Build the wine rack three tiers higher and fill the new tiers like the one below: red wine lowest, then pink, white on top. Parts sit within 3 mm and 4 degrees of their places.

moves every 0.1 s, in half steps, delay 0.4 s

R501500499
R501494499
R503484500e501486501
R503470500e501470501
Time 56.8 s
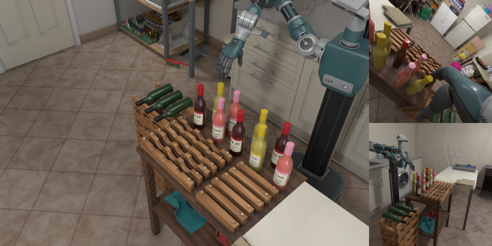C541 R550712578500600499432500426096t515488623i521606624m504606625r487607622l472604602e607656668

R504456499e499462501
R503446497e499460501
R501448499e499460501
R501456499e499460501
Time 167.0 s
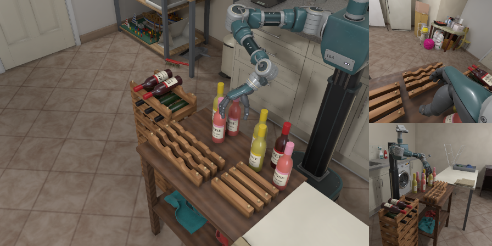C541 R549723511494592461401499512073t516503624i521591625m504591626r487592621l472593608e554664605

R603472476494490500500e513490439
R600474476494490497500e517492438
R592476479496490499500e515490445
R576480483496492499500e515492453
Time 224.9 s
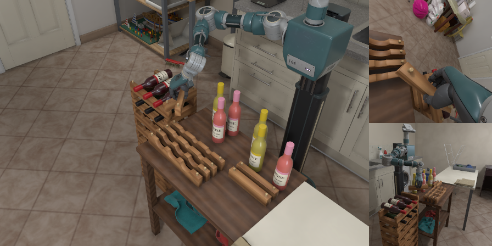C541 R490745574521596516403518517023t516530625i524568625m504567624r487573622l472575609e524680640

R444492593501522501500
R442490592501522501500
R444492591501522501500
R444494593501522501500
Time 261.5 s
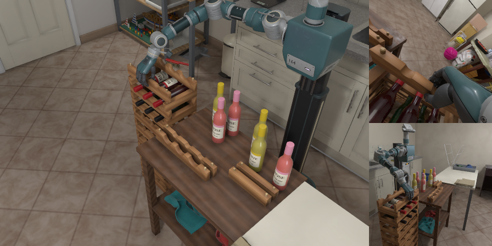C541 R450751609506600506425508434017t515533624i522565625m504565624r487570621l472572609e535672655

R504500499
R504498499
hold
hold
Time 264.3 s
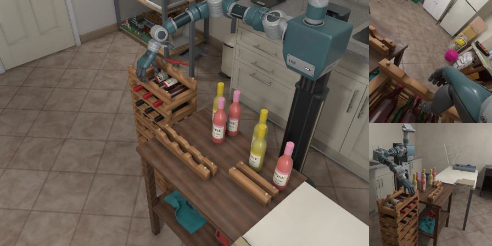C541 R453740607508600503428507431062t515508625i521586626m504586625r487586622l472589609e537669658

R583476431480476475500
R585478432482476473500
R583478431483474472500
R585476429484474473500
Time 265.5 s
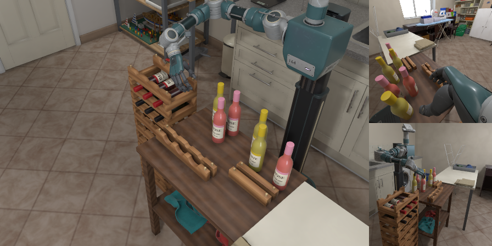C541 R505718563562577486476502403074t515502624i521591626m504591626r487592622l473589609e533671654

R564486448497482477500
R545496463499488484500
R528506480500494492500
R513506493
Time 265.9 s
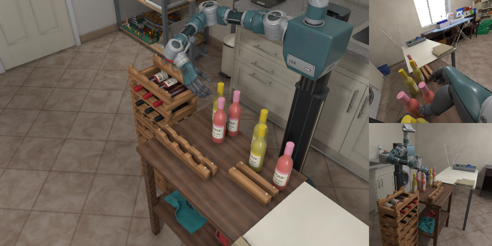C541 R524713548579561495494500400074t515502624i521591626m504591626r487592622l473589609e526676644

hold
R503500500500500500500
hold
hold
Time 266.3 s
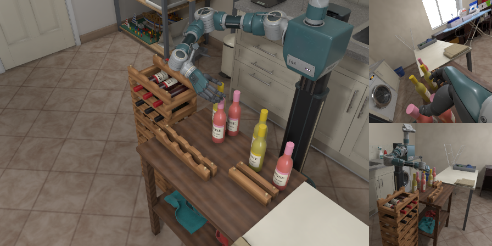C541 R534712540586551504505499400074t515502624i521591626m504591626r487592622l473589609e522680636

hold
hold
R503500500
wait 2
R503500500
hold
R503502500
R503518500
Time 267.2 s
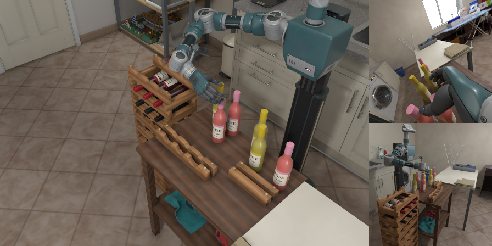C541 R534713540586550504505499400074t515502624i521591626m504591626r487592622l473589609e522681636

R501540499
R501564499
R503582500
R503598500
R503608500e499538476
R503610500e499542470
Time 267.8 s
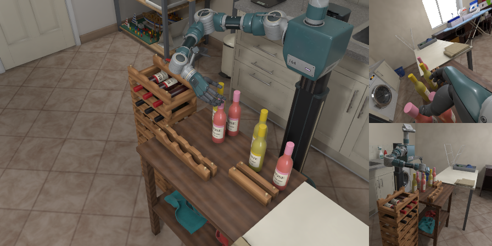C541 R534717539586550504505499400074t515502624i521591626m504591626r487592622l473589609e522682636

R504604501e500544469
R504588501e503538475
R503566500
R503546500
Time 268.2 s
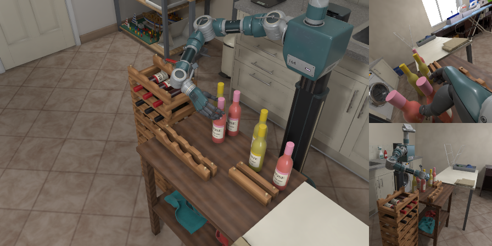C541 R534738539587550504505499400074t515502624i521591626m504591626r487592622l473589609e522690632

R503534500
R503522500
R503512500
hold
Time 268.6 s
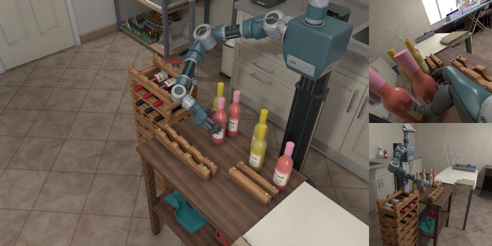C541 R534757539587550503505499400074t515502624i521591626m504591626r487592622l473589609e522698626

R501500499
hold
hold
hold
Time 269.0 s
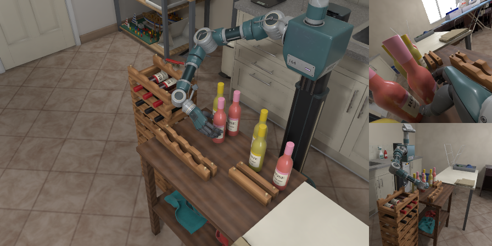C541 R534763539587550503504499400074t515502624i521591626m504591626r487592622l473589609e523701624

Rt502516500i500486500m500486500r500485500
Rt503529500i501487501m499489502r498487501
Rt504533498i502483499m500484497r498483499
Rt504534494i502483498m500484496r499484497
Rt502534493i502483498m500484496r500484497
R504498499t500535494i502483498r500484496
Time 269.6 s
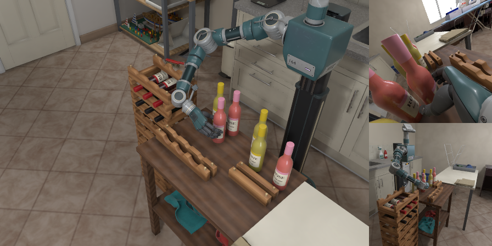C541 R534763539586550503504499400068t515506625i521588626m504588626r487589622l473589609e523701624

Ri501483498m500487498r500484496
Rm501489498r501484496
Rt499538493r501485496
R503498500
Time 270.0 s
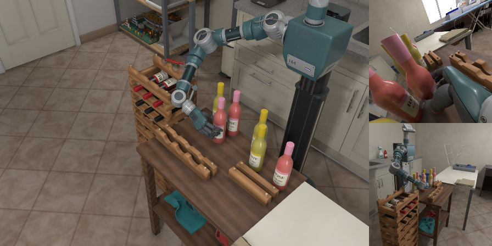C541 R533763539586550503504499400052t518513626i524580626m503580625r485575621l472589609e523701624

hold
hold
R503482500
R503462500
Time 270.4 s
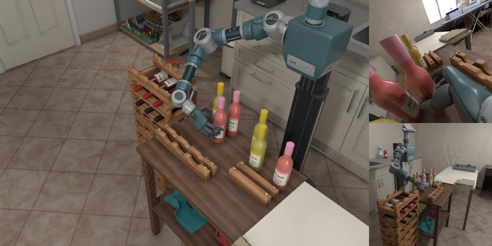C541 R534763539586550503504499400052t518511627i526578626m503578626r484571621l471589609e523701624

R501440499499506504500
R497428500497514508500
R489424503499522513500e506444554
R477426503500528517500
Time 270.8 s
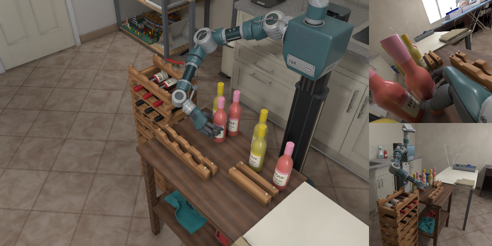C541 R534762540586550504504499400052t517511627i526577626m503578626r483571621l470588609e523700625

R466434503500532520500
R458442503501532518500
R448448504503532520500
R442456504506532520500
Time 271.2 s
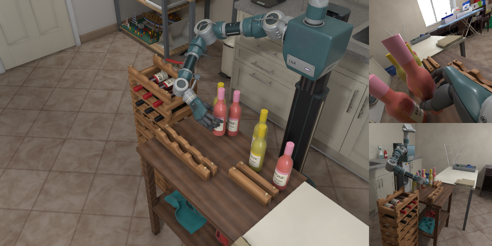C541 R532749539583555495495498400052t517511627i526577626m503578626r483571621l470588609e523691634

R435462506506532520500
R429466506506532520500
R424472506507532518500
R421476506510532518500
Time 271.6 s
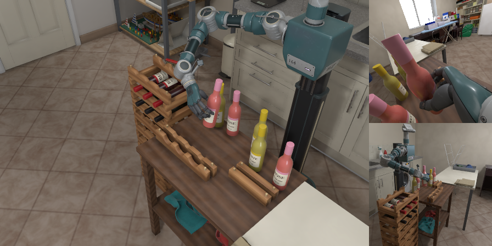C541 R523737540571567477472497404052t517511627i526578626m503578626r483571621l470589609e527681644

R417480507511532517500
R412482506511532517500
R410486506511532517500
R410490506514532517500
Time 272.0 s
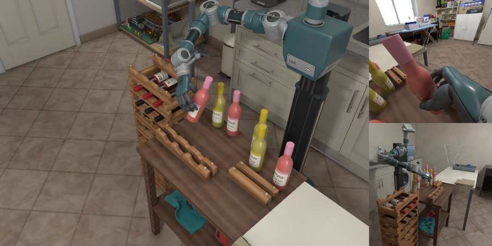C541 R506731541553577466450496413052t517511627i526578626m503578626r483571621l470589609e530676649

R410490509516532516500
R414490513514532514500e484496479
R419490519514532514500e486494480
R428490524517532514500
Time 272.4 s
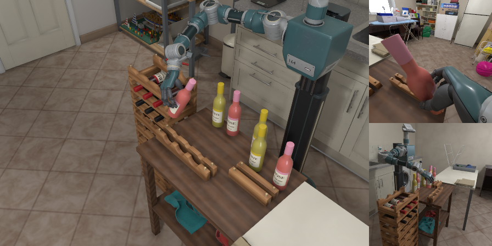C541 R486729542535586462432496427052t517511627i526578626m503578626r483571621l470589609e529675648

R435490528518532513500
R441490534517534511500
R449490540518534510500
R456488544518532510500
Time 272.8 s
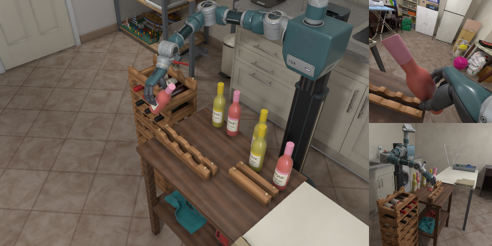C541 R466728545517593466417495445052t517511627i527578626m503578626r483571621l470589609e525674643

R462488550520532508500
R470490555521532507500
R478488559521532507500
R483488565520532506500
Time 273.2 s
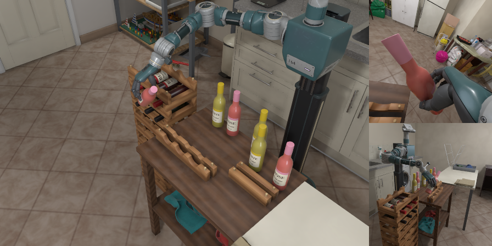C541 R452727553502597477406494466052t518511627i527578626m503578626r483570621l470589609e523674640

R492486571520530506500
R497486576521530504500
R504486581521532501500e506488511
R510488586521532501500
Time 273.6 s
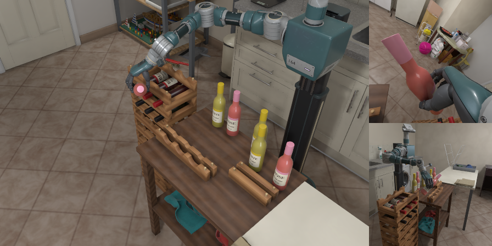C541 R444726565493599492401492488052t518511627i527578626m503578626r483570621l470590609e523674639

R517486590521532501500
R523488596521532499500
R526488599523532497500
R527488600521530496500
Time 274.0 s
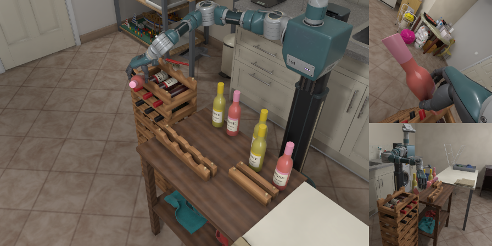C541 R442725582491599510401490511052t519511627i527578626m504578626r483570621l470590609e524672641

R529490599521530496500
R527494598521532496500
R526500593521532493500
R524502592520532491500
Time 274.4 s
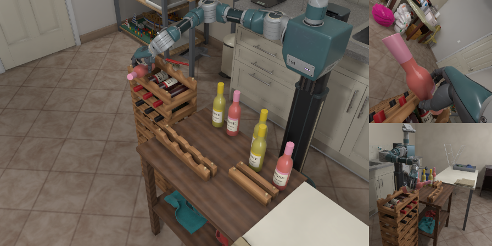C541 R446723604496596527406487532052t519511627i527578626m504578626r483570621l470590609e527671646

R524508589518532490500
R523516585518530490500
R519528569517528491500
R514538551514524491500
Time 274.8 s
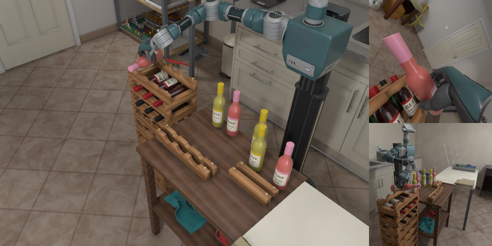C541 R451723626507591541415484551052t520511627i527578626m504578626r483569620l470590609e530671650

R510540527508516494500
R506536508506508497500
R503520500
hold
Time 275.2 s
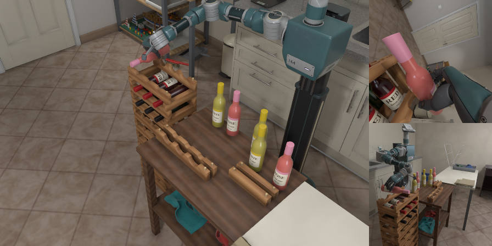C541 R456728644524584549428482567052t520511627i527578626m504578626r483569620l470590609e530672650

hold
hold
hold
hold
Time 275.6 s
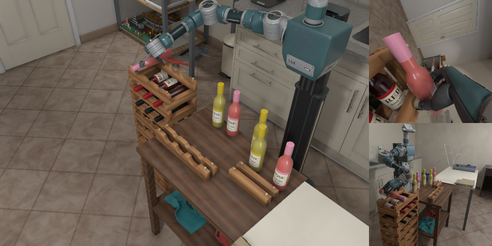C541 R457736648531580551433481571052t520511627i527578626m504577626r483569620l470590609e528675647

hold
R504492499
hold
R504492499499502501500
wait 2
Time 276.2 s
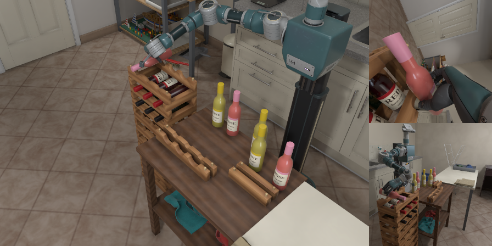C541 R457736648531580551432481571052t520511627i527578626m504577626r483569620l470590609e528675647

hold
R504506499497500503500
R504520499496500504500
R504528499496500504500e497504494
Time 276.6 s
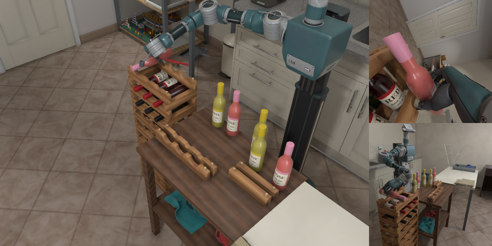C541 R457736648531581550433481572052t520511627i527578626m504577626r483569620l470590609e528674647

R503528500e494502492
R504524499499498504500e490504490
R503514497
R503506497
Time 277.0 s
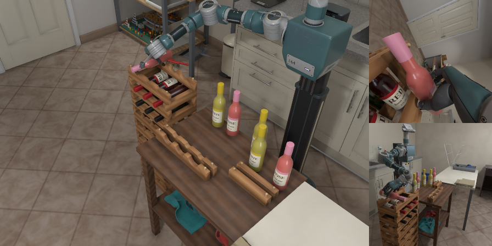C541 R457739648530582549433481572052t520511627i527578626m504577626r483569620l470590609e528675647

R501502499
hold
hold
hold
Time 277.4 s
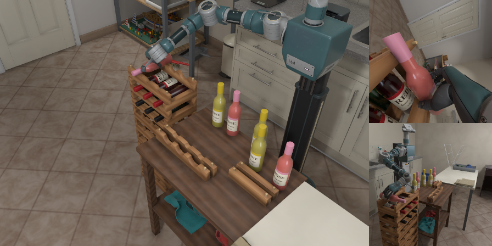C541 R457745648528583549433480572052t520511627i527578626m504577626r483569620l470590609e528675646

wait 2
Rt496499498i501511500m500512500r499512500l502500500
Rt496495496i502517499m500514500r500515501
Rt497494497i502517499m500515500r500517502
R504500501t499496498i501507499m500506500r498515500
Ri497496500m500498500r500508499l502500500
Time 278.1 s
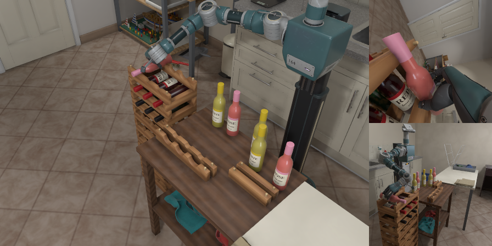C541 R457745648528583549433480572052t520511627i527578626m504577626r483569620l470590609e527676646

Ri495493500r502502499
Ri494495500r504499500
Ri496498500m500498499r503498501
Rr502499501
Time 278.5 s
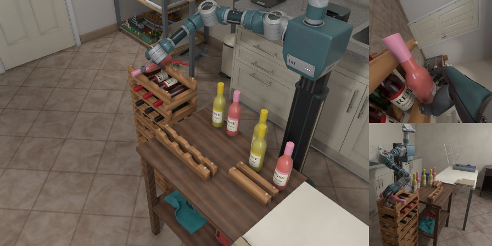C541 R457745648528583548433480572073t517506624i529595626m504593626r483587622l471590609e527675646

Ri499500500
Ri499500500r501500500
hold
R504494499t498498501i499502500m500502500r501501500l500502499
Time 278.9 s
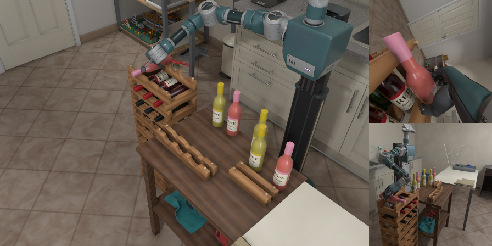C541 R457746648528583548433480572067t517506623i522588626m504588625r486589621l472590609e527676646

R507474496t498496501i500503500m500504500r500503500l500503499
R508452491t498497501m500503500
R510444484499496501500
R511446475496490504500
R508456458492482506500
R508466443489474509500
